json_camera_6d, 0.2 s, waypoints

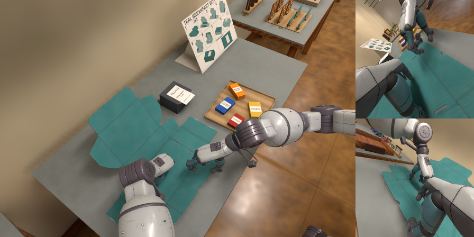R 100 203 983, -15 67 72, -99 -11 -11, 34, tips 23 20 141, 24 95 139, 8 54 93. L -69 226 993, -14 53 83, -59 63 -50, 69, tips 20 3 153, 18 -118 154, 9 -54 90. Base. Camera 942, 1 -62 -79
{"right": {"position": [0.100, 0.203, 0.983], "rotation": [-0.006, 0.733, -0.681, -0.988, -0.108, -0.108], "gripper": 0.034, "thumb": [0.023, 0.020, 0.141], "index": [0.024, 0.095, 0.139], "middle": [0.008, 0.054, 0.093]}, "left": {"position": [-0.069, 0.226, 0.993], "rotation": [0.794, 0.565, -0.225, -0.591, 0.630, -0.504], "gripper": 0.069, "thumb": [0.020, 0.003, 0.153], "index": [0.018, -0.118, 0.154], "middle": [0.009, -0.054, 0.090]}, "base": [0.000, 0.000, 0.000]}

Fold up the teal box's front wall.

{"right": {"position": [0.090, 0.236, 0.989], "rotation": [-0.123, 0.701, -0.703, -0.979, -0.202, -0.030], "gripper": 0.030, "thumb": [0.024, 0.023, 0.139], "index": [0.024, 0.093, 0.138], "middle": [0.008, 0.054, 0.093]}, "left": {"position": [-0.068, 0.247, 1.015], "rotation": [0.781, 0.569, -0.256, -0.608, 0.600, -0.520], "gripper": 0.065, "thumb": [0.021, 0.000, 0.154], "index": [0.022, -0.116, 0.155], "middle": [0.009, -0.054, 0.090]}, "base": [0.000, 0.000, 0.000]}
